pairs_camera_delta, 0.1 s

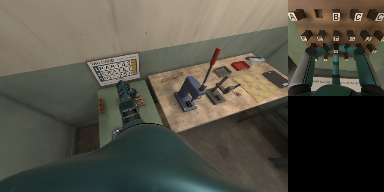R -120 15 936, -9 37 92, -99 -10 -6, 20, tips 0 -18 152, 16 9 152, -16 9 152. Base. Camera 844, 0 -54 -84

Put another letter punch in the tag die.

position x=+0 y=+2 z=+3 grip=-8 thumb thumb_x=+0 thumb_y=+4 thumb_z=+0 index index_x=-4 index_y=-2 index_z=+0 middle middle_x=+4 middle_y=-2 middle_z=+0
